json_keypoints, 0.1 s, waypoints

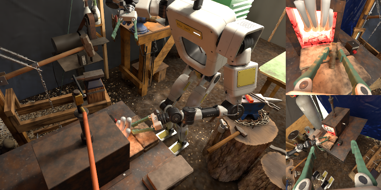R 492 -168 506, 56 56 -62, 66 -74 -8, 124. L 641 160 116, 85 -42 -32, -45 -89 -3, 31. Camera 1058 725 1035, -47 -57 -68, -80 59 5
{"right": {"points": [425.4, -235.1, 580.3, 444.2, -114.4, 512.0, 539.9, -221.4, 500.9]}, "left": {"points": [539.2, 209.9, 155.1, 629.6, 137.1, 115.3, 652.6, 182.6, 117.0]}}

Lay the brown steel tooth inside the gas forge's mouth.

{"right": {"points": [424.5, -235.2, 579.8, 443.9, -114.5, 511.6, 539.6, -221.6, 501.4]}, "left": {"points": [563.0, 184.9, 144.1, 675.7, 155.7, 113.5, 679.1, 175.4, 113.5]}}
